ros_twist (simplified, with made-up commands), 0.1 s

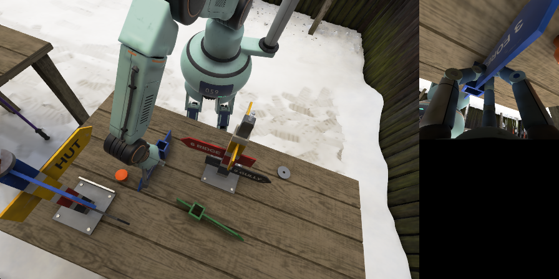R 384 -227 54, -29 9 -95, -33 -95 1, 0, tips 0 -13 146, 5 3 145, -5 3 145. Base. Camera 674 -98 727, -51 10 -86, -1 99 13

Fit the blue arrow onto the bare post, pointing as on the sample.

twist: {linear: {x: 0.023, y: 0.023, z: 0.189}, angular: {x: 0.00, y: -0.01, z: 0.26}}
gripper: {position: 0.039}
thumb: {thumb_x: 0.000, thumb_y: 0.000, thumb_z: 0.000}
index: {index_x: 0.000, index_y: 0.000, index_z: 0.000}
middle: {middle_x: 0.000, middle_y: 0.000, middle_z: 0.000}
cmd_vel: {linear: {x: 0.000, y: 0.000}, angular: {z: 0.00}}
